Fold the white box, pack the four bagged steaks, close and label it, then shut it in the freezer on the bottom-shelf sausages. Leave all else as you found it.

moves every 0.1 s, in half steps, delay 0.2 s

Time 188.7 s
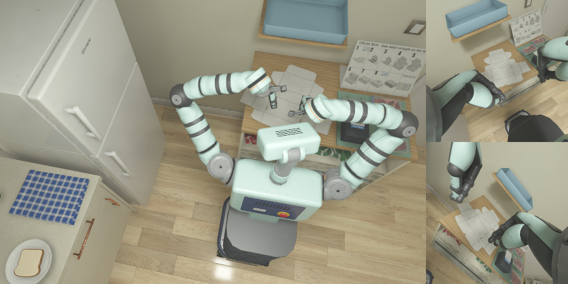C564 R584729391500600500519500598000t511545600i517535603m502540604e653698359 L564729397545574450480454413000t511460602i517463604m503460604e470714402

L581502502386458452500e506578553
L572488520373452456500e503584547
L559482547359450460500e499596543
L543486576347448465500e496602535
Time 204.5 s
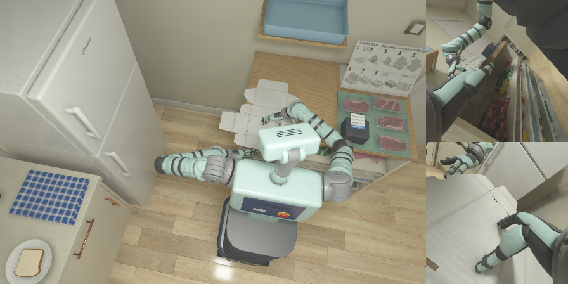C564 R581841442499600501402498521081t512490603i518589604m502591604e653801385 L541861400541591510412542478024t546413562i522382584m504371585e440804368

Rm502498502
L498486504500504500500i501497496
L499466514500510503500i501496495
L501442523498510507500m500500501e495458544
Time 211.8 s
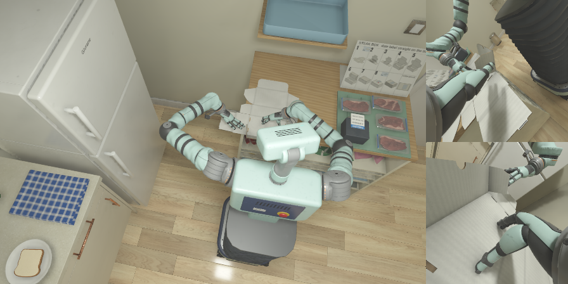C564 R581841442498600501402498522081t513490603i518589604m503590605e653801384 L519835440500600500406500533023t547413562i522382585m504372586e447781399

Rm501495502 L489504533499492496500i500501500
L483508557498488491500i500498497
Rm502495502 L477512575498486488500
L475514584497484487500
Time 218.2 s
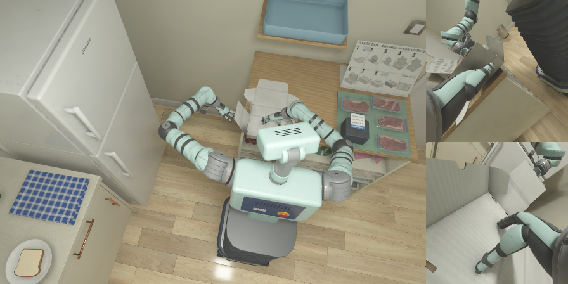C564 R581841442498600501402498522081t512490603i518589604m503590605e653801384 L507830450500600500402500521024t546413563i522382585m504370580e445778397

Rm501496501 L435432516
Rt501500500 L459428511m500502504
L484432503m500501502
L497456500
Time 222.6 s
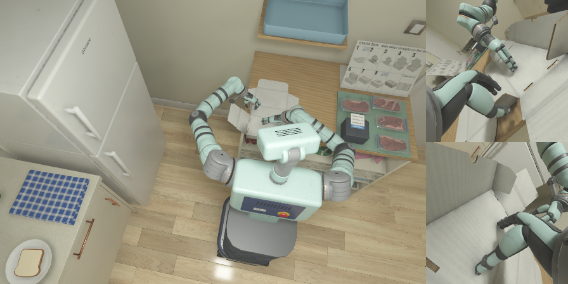C564 R581841442502598518402498522081t512488603i518589604m504590605e656803381 L552832465508600498403508521035t513485605i518437605m503437605e480788418

hold
Rt501502501
Rm500495501
Rt501503501 L497496500
hold
L500498500
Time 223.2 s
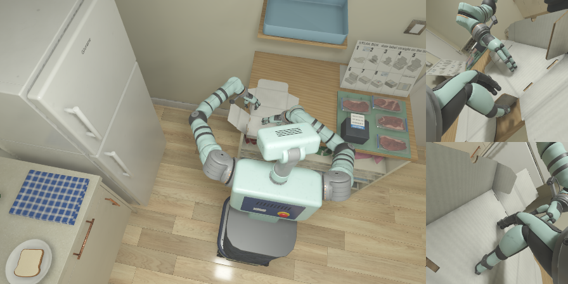C564 R581841442502598518402498521081t512489603i518589604m503590605e656803381 L552832465508600498403508521035t513484605i518437605m503437605e480788418

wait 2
Lt500495500i500504500m500504500
Rt502503501i501500500 Li500505500m500505500
Lt500495500
Lt500495500i500505500m500505500
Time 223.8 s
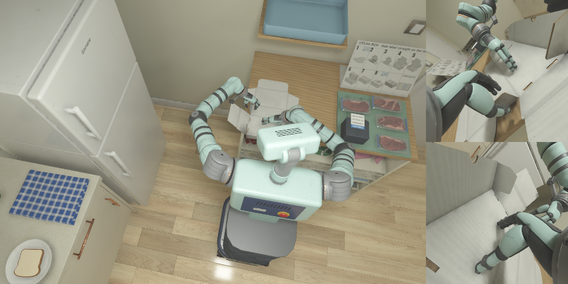C564 R581841442502598518402498521081t513489603i518589604m503590605e656803381 L552832465508600498403508521031t513483605i518438605m503439605e480788418

Lt500495500i500505500m500505500
Rm500494501 Lt500495500i500505500m500505500
Rt501502501 Lt500495500i500505500m500505500
Lt500495500i500505500m500505500
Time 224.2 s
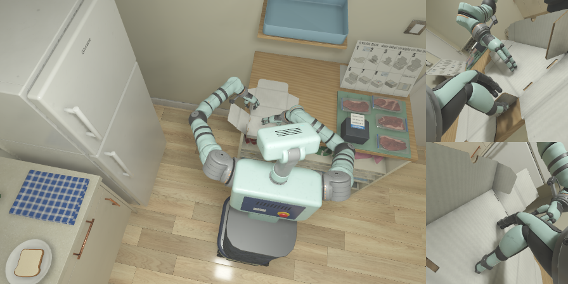C564 R581841442502598518402498521081t513490603i518589604m504590605e656803381 L552832465508600498403508521019t513477605i518444605m503445605e480788418

Lt500495500i500505500m500505500
Lt500495500i500505500m500505500
Lt500495500i500505500m500505500
Lt500494500i500505500m500505500
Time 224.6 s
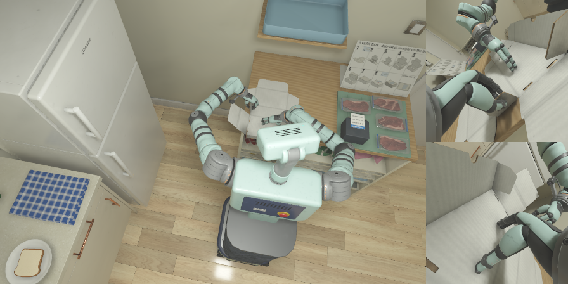C564 R581841442502598518402498521081t513489603i518589604m503590605e656803381 L552832465508600498403508521009t513472605i518450605m503451605e480788418

Lt500494500i500506500m500506500
Ri499500500 Lt500496498i500504499m501502499
Lt502482492i499511495m501506497
Lt504470483i498518489m501509494
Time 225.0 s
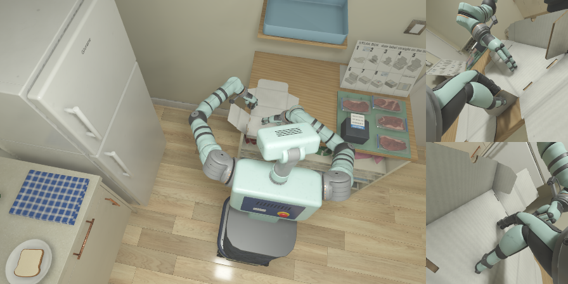C564 R581841442502598518402498521081t513489603i518589604m503590605e656803381 L552832465508600498403508521000t513468606i518455606m503455606e480788418

Lt505464478i498520487m501511493
Ri501500500 Lt505466479
Lt505465479i497523487m501513493
Rm500494502
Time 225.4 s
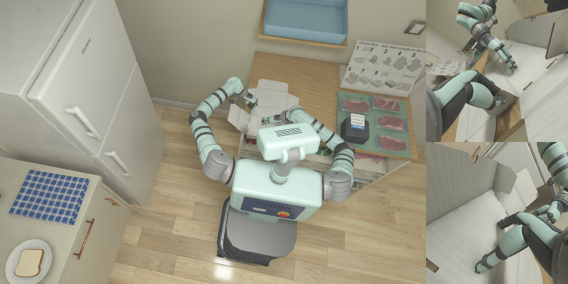C564 R581841442502598518402498521081t513489603i517589604m503590605e656803381 L552832465508600498403508521000t513466604i518456605m505456605e480788418

hold
hold
L498492486504502502500
L495490470510504502500e471492493
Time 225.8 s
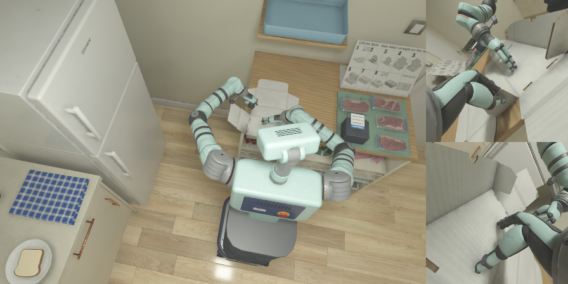C564 R581841442502598518402498521081t513490603i518589604m503590605e656803381 L552832465508600498403508521000t513465604i518456605m501456605e480788418

L494494455515504503500
L493498446520504504500
L493510443518502503500
L493522446517500501500i498524485m503511494
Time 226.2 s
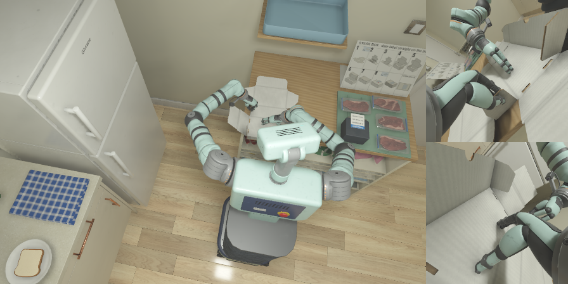C564 R581841442502598518402498521081t513490603i518589604m505590605e656803381 L551831459506599508403504524000t513466604i518456606m501457605e471787415

Rt500502501m498495501 L493528458511500501500
Rm498496501 L495530473504502499500
Rm498496501 L497526487
Rm498496501
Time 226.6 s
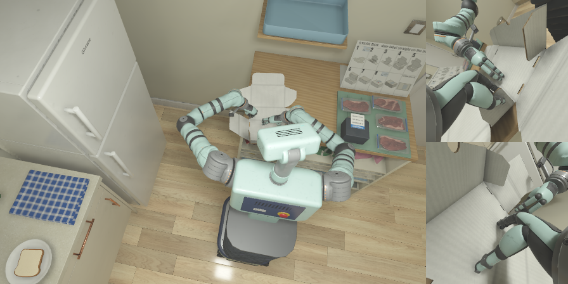C564 R581841441502598518402498521081t513490603i518589604m504589606e655803381 L550832450506598521403501524000t513466604i517456605m502458604e464789411

hold
Ri499501500
Rm498497501
hold
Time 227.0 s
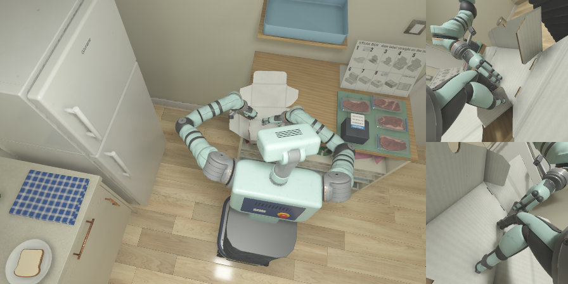C564 R581841441502598518402498521081t513490603i518589604m504589605e655803381 L550833449506598521403501525000t513466604i517456605m502458604e464789410

Rt500501500
hold
Ri501500500m497497501
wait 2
Rt501501501m498498501
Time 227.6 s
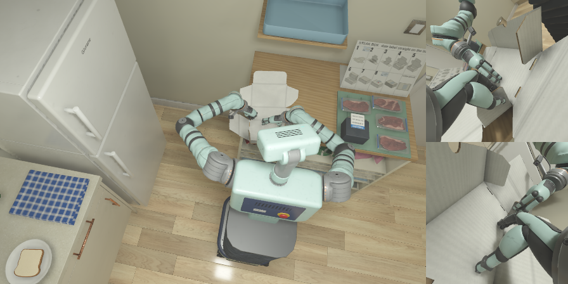C564 R581841441502598518402498521081t513489603i518590604m503589605e655803381 L550833449506598521403501525000t513466604i517456605m502458604e464789410

hold
Rm499498501
Ri500499500
hold
hold
hold
Rm500499501
hold
hold
Rt500501500
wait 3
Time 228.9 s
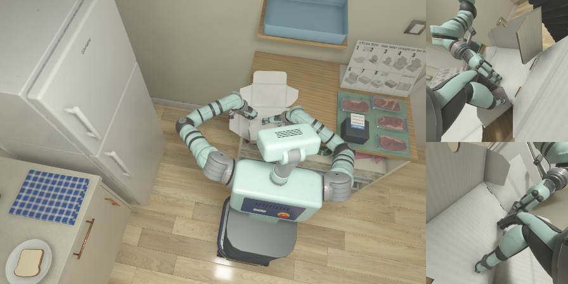C564 R581841441502598518402498521081t513490603i518589604m503589605e655803381 L550833449506598521403501525000t513466604i517456605m502458604e464789410

hold
hold
Rt500502500m500499500
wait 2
Rt500503501
Rt500504501
hold
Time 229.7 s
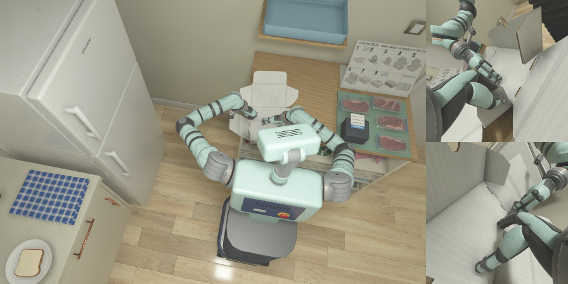C564 R581841441503598518402499521081t513490603i518589604m503590605e655803381 L550833449506598521403501525000t513466604i517456605m502458604e464789410

Rt501505501m500499501 Lt504466480i499523487
Rt501504500 L497518500498496501500t503472486i499518491m502507496
L497514500498490501500t502477490i499515493m502506497
R498506501499500498500 L496512498498486501500t502481492i500512495m501505498
Ri499499500m499498501 L497508497497484500500t501483493i499511495m500504498
Ri499497500 L498506494499482498500t501484494i497509496
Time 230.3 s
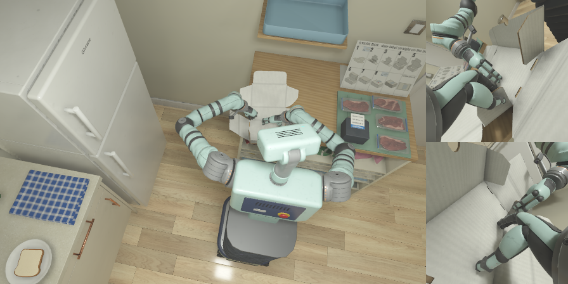C564 R582841442503598518402499521081t513492603i518589604m504590605e655803382 L550833449505598521402501520000t514466605i519456605m504458604e463789410

Ri499496501 L498504494499484498500t501485495m500504498
Rt500502500i500499501m499499501 L499504490497490500500t501487495i499508497
L498506486498496501500
Ri501502500 L499508483t503488496i500507498
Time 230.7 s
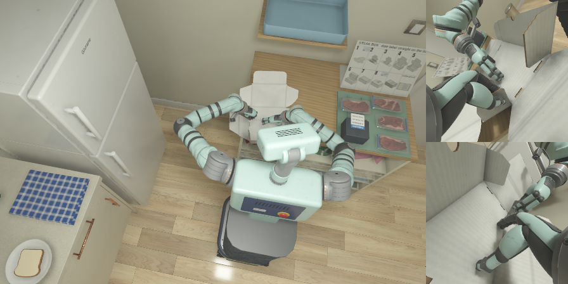C564 R581841442503598518402499521081t513492603i517587604m504589605e655803381 L550833449503598521400502508000t512467605i517456605m504456605e462789409

Ri501502499m498500501 L499510483t505488496i499507497
L500512484
Ri501502499 L500512484498502501500
L498514486i500506498
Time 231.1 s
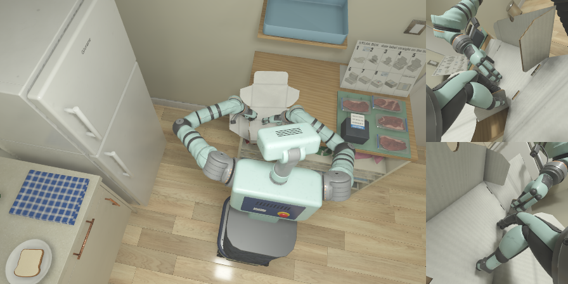C564 R581841442503598518402499521081t513493602i518588604m504589605e656803381 L550834446503598521400501507000t510467605i517456605m503456605e461789408

Ri500501500 L500514487
L499512490498500501500t505488496
Rm498500501 L499512490
hold
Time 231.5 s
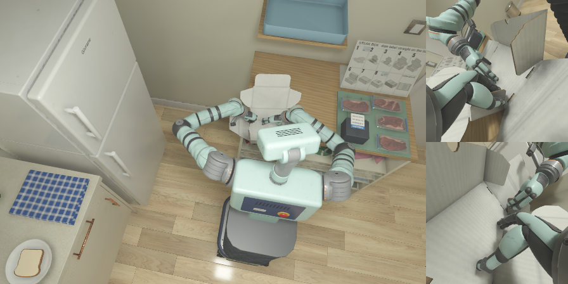C564 R581841442503598518402499521081t513493602i518590604m504589605e656803381 L550836444502598521400501507000t511467605i518456606m503456605e460790407

hold
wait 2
Rm499500500
hold
Rm499501500
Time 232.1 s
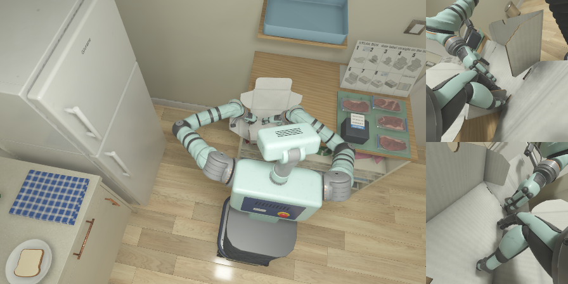C564 R581841442503598518402499521081t513493602i518590604m503589605e656803381 L550837443502598521400501507000t512467605i518456606m503456605e460790407

hold
Lt506488496
hold
Ri500499501
hold
Lt505487496i499507497
Ri499499500 Lt505481493i499510496m501506497
L500504497t505479491i499512494m501507496
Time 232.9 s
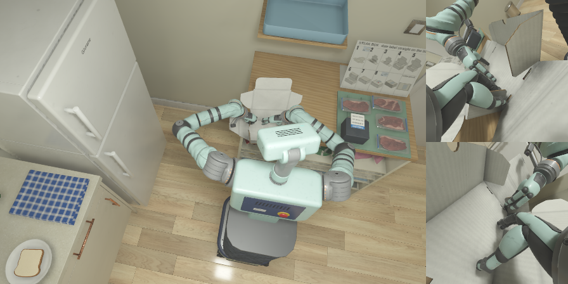C564 R581841442503598518402499521081t513493602i518589604m503590605e655803381 L550837443502598521400501507000t513467605i518456606m503457605e460790407

L500506497
Rm500501501 L500506497
Ri500503499 L499508496
L499508496
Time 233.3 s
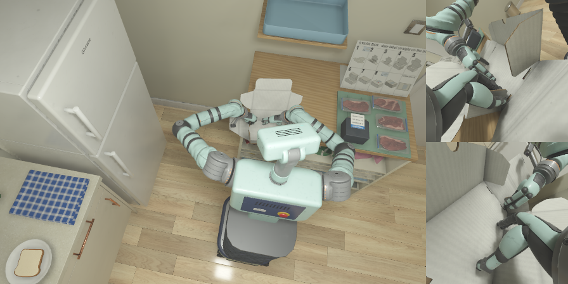C564 R581841442503598518402499521081t513493602i517587605m503590605e655803381 L550837443502598521400500507000t514467605i522458605m505457604e460791407

Ri501504499m500501500 L500508494
L502508496
R500504500 L500506497
Ri501500500
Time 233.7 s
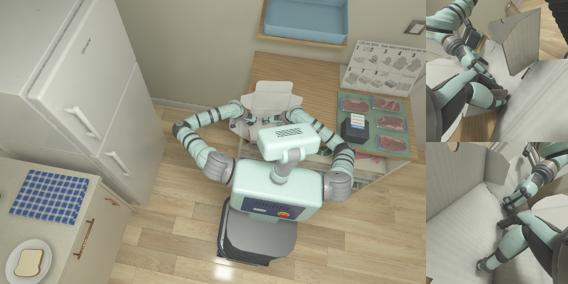C564 R581841442503598518402499521081t513493602i517589604m503590606e655803381 L549838443502598521400500507000t514468605i522458605m505458604e460791407

R498502501499504498500i500499500 L497504503500504500500
R494502502499510498500 L495504510500508500500
R490502503499512498500 L492504515498510501500
R490502503499512498500 L490506519498512501500
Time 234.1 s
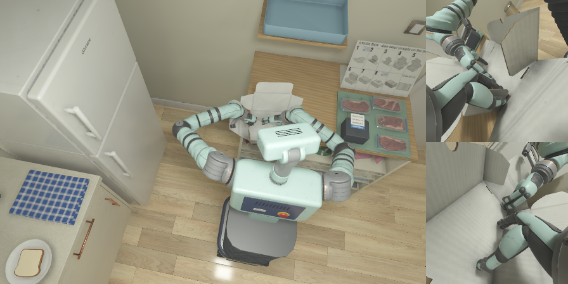C564 R581841442503598517403499523081t513493602i518589604m504590605e655803382 L549838443503598521400501509000t514467605i522458605m505457604e460791407

R490502503499512498500 L491506521500512500500t504478491i494512495
R490502503499512498500t500498501m501501500 L491506521500512500500
R488504502500512500500t500499501 L491506521500512500500
R488504502500512500500t500500501 L491506521500512500500
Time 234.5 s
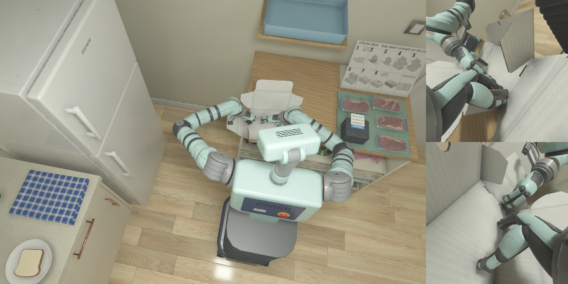C564 R579841443505598517405499532081t513494603i518589604m502589605e653803382 L547838446504598521402500518000t515467605i522457605m505456604e461790408

R491504502499508498500t502502500m502502499 L493506516498508501500
R494506500t503503501m502502500
Rt503503500m503502500
hold
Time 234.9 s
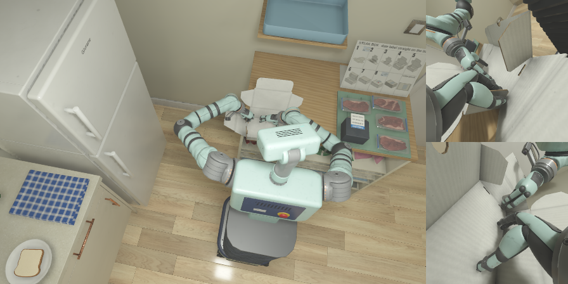C564 R577841443506598517408499539081t512492603i518589604m502589605e652804383 L546838449506598520403501525000t514467605i521457605m505456605e462790409

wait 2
Rt503502501
Rt504502501
Rm503501501
hold
Ri500499500
Rm503501500
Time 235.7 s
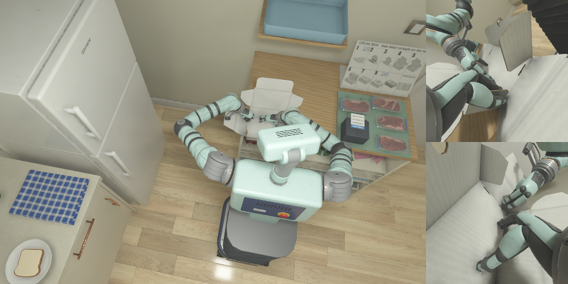C564 R577841443506598517408499539081t513492603i518588604m503590605e652804383 L546838449506598520403500525000t514467605i521457605m505456605e462790409

Ri500500501
hold
hold
Rt504502500
hold
hold
Rt504502501
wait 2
Lt505479490i496513493m499508496
hold
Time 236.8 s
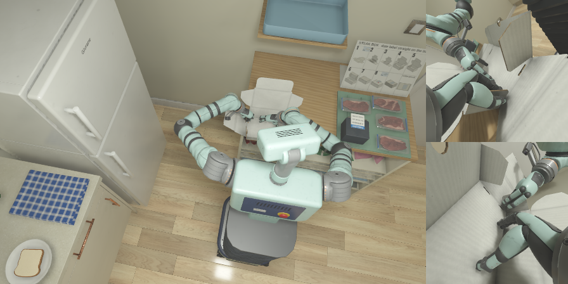C564 R577841443506598517408499539081t513492603i518589604m504590605e652804383 L546838449506598520403500525000t514467605i521457605m505456605e462790409

Rt504502500i500501499
Rm501500500 Li501509496
Rt504501500m501500501 L497508505500500500500
Rm501499501
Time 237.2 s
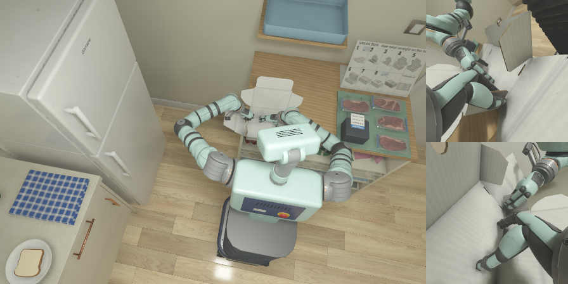C564 R577841443506598517408499539081t513492603i518589604m504590605e652804383 L546838449506598520403500526000t514467605i515457605m503456604e462790409

Ri500500501 Lt505479491i500511495m501509496
hold
L500502503t502489496i499506497m501505498
R500506497497498500500 L503496500498496501500t499500500i499500500m500501500
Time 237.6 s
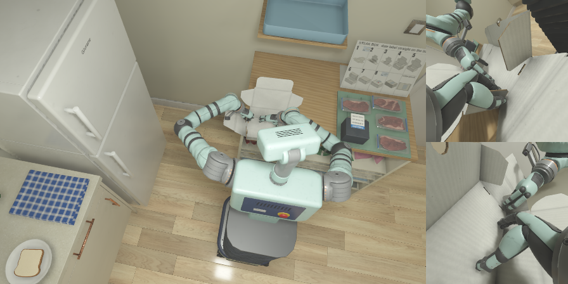C564 R577841443506598517408499539081t514492603i518590604m504590605e652804383 L546838450506598520403501526000t515466604i519457605m503455605e462790409

R500506494497494500500 L506488498496492501500t500501500i499499500m500499500
R499506493497490500500 L509478495496490501500t500501500i500498500m499498500
R499506490497488500500t502502500 L510458499491492502500t501501500i500498500m500497500
R501506489497488500500 L509432511486494502500t500504500i500495500m500496500
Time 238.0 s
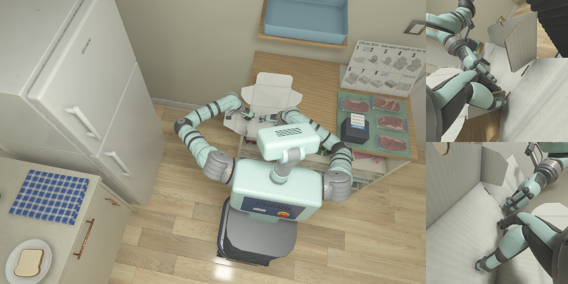C564 R577841443505599516406499535081t515492603i518590604m503590605e652804383 L547835450504598518402500521001t514468605i518456605m503454605e462788410

R501506489497488500500 L510418515483496501500t499509500i500489500m500491500
R499506490497488500500t502501500m503498500 L511414509486498502500t499514500i500485500m500486500
R505496493493488501500t502501500m503497500 L527432495487498503500t499518499i500482500m500485500
R513478494490486501500i500499500 L559470474488498505500t499519499i499481500m500483500
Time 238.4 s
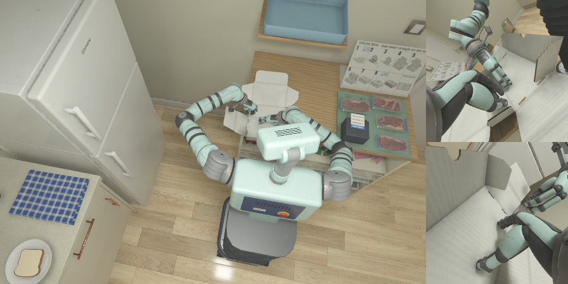C564 R577841442504599515404499527081t514493603i518590604m503591605e653803383 L549819452503600507402501518017t514475605i518446605m503446605e466779415

R522446495490486501500t499498501 L571514466493496504500t499519499i499481500m500481500
R529416491491488502500t498496501m499500500 L565548471496496501500t500519500i500481500m500479500
R530404483494492502500t497496500i500501500m498501500 L548564480t500518499i500482499m501480500
R523396478495496504500 L534572484t500513499i501473498
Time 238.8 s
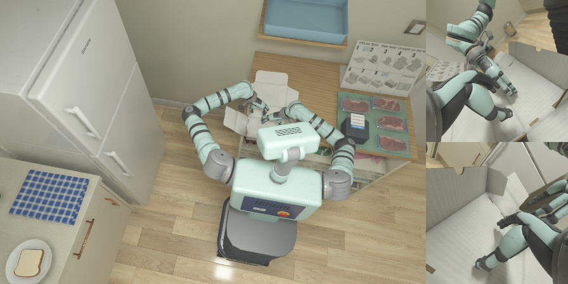C564 R582832440502600509402501517081t515491603i518588604m506583607e657796385 L562820447500600500401500515055t513497604i517436605m503424605e475779419

R537408479m496516496 L525570484i502468495
R571446482495502504500m495511497e549476469 L511552491i503484494
R592470482495502507500m496508497 L505538493i503491496m500499500
R601486480497502505500m499501500 L502530496i501501501
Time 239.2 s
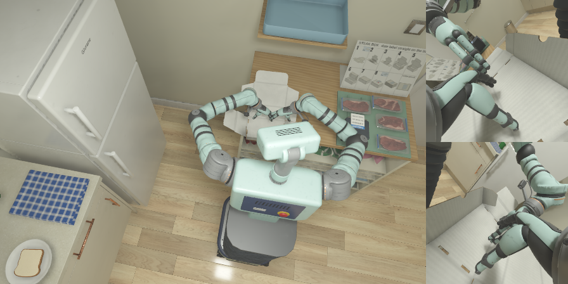C564 R592816436500600507401499515081t513489603i518590604m504591605e667787382 L567834445501600499401501515081t513510603i517406602m504411605e480788418

R603492479497500505500m501497501 L502526499i500507503
R602494481497500505500 L499524498
R602494481495500504500 L497520497i499505502
R604492480494500505500 L499514498
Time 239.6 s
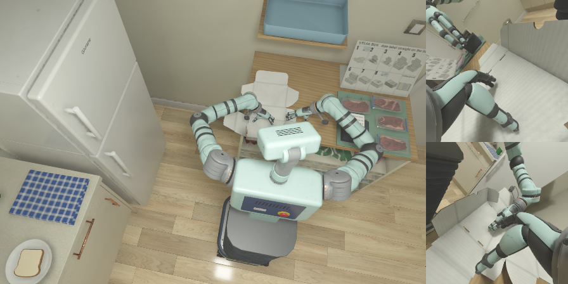C564 R614814432495600505401494515081t512489603i518589604m503591605e679785369 L568840445500600500401500515081t513511603i518409603m504411605e481791417

R595494482m500499500 L499512498
R578496487497500503500
R550496491497500503500
R521498498
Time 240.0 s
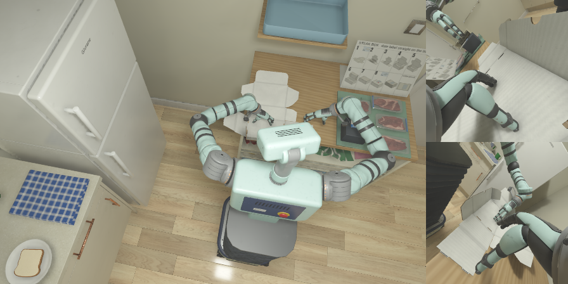C564 R635813429491600502402491515081t512489603i518589604m504590605e685782360 L568841445502600501401502515081t512511603i518411604m504411604e481792417

Lm499499501
hold
hold
Lt501499500
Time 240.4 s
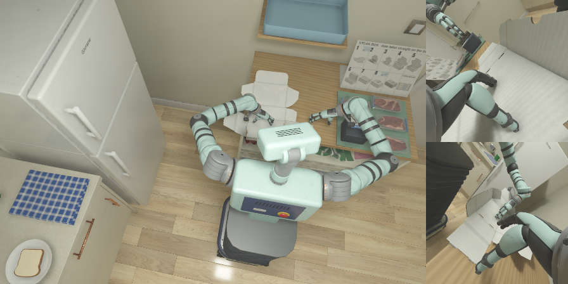C564 R637813428491600502402491516081t512489603i518589604m504590605e686781359 L568841445502600501401502515081t513511603i518411604m504411604e481793417

Lm499499502
hold
R501500502
hold
R500498500
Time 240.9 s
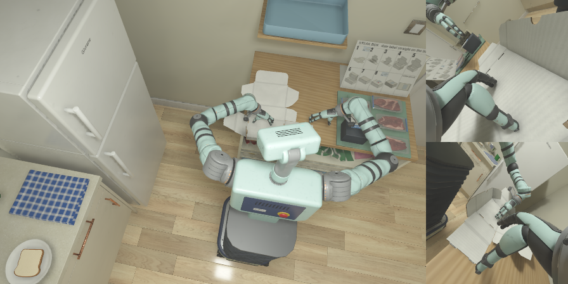C564 R637813428491600501402491516081t512489603i518589604m504590605e686781359 L568841445503600501401502515081t513511603i518411604m504411605e481793417

hold
Lt500499500
Rt503501501i500501500
Rt527518502i501505498m500506500 Lm499498501
Rt547543492i503519490m500517496 Lt500499500
Rt548567476i504526483m500529489 Lt500498500
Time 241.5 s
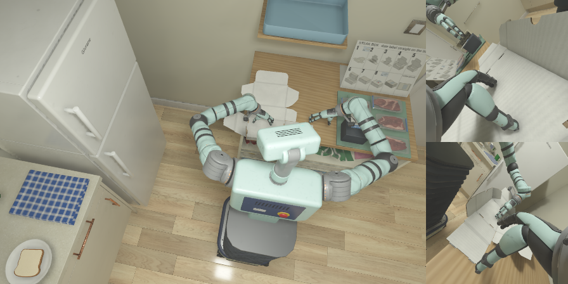C564 R637813429491600501402491516081t518492604i518590604m504591605e686781359 L568841445503600501401503515081t513510603i518411604m504411605e481793417

Rt520578461i504524482m500529486 Lm498498500
Rt491563464i502516486m500522486 Lt500497500
Ri501508492 Lt500497501
Rm500505494 Lt501496501
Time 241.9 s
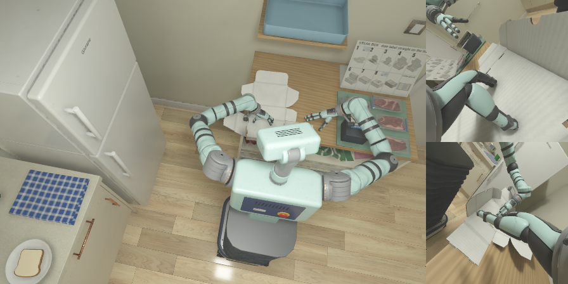C564 R637813429491600501402491516036t564571571i522616587m503624592e686781359 L568841445503600500401503515081t513509603i518411604m504410605e481793417

Rt494505497i501502497
Rt496503499i500502497m500503497
Rt498502499m500501499 Lt501497501
Rt498501500
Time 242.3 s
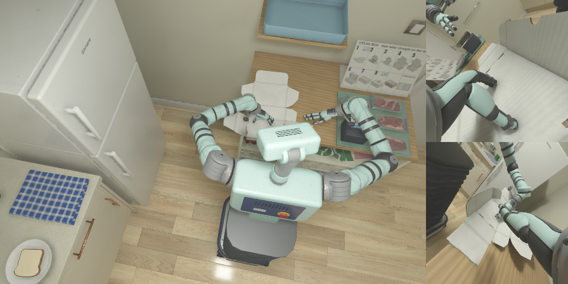C564 R637813429491600501402491516025t548586563i522619584m503629586e686781359 L568841445502600501401502516081t513508603i518411604m503410605e481792417

hold
R506512508t501500500
R512532521500500497500t501500500
R520554536499500493500 Lt501498500
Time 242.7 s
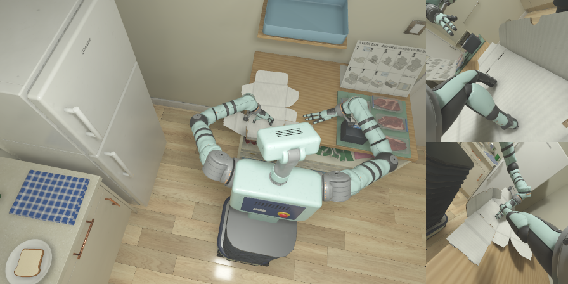C564 R638814429491600501402491516024t547587563i522619584m503629586e685782359 L568841445502600501401502516081t513508603i518411604m503410605e481792417

R525568545499500493500t501500500 Lm499499501
R529576549499500493500t499500500
R530580551499500490500
R521574558502498496500
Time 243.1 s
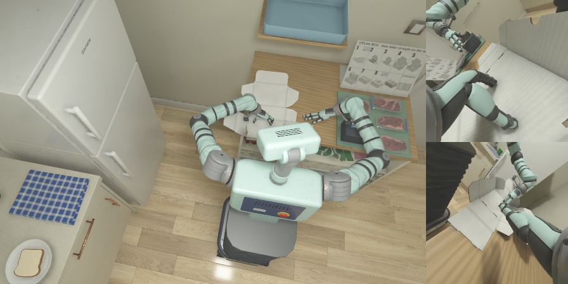C564 R643829439496600500401496515025t548587562i522619584m503629586e679788367 L568841445502600501401502516081t513507603i518411604m504410605e481792417

R507564567503496503500t500501500 Lt500498501
R485550563502492506500t499500500
R458528549503488503500
R452500527503486497500
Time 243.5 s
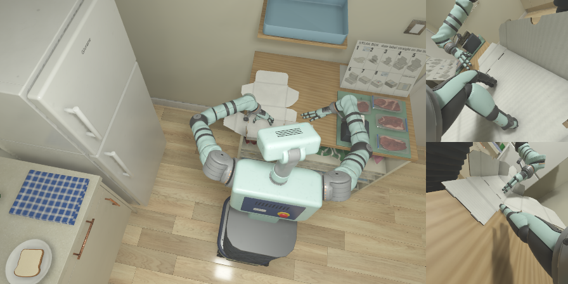C564 R644844452493600500401494512024t547587562i522619583m503629586e664792381 L568841445502600501401502516081t514507603i518411604m504411605e481792417

R462472501502486493500 Lt500498500
R471456478501488492500i501501498m500501499
R475452461501490492500i501502497 Lt499499500m498499501
R467456458499496490500 Lt499499500
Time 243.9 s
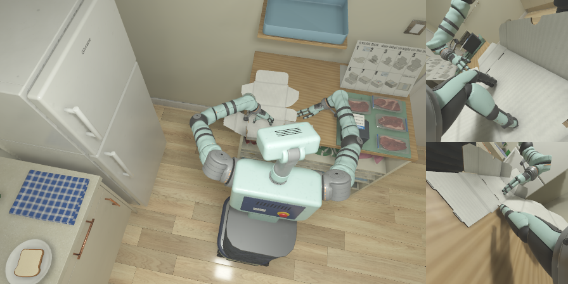C564 R636840453498600500400498501024t546587562i521618584m503629586e662791384 L568841445502600500401502516081t514507603i518411604m504410605e481792417

R454464461498502488500t500501500i501503496m501501499
R441472474498508486500
R434480493499512483500m502501498
R438498513498510488500i500502497m502501498
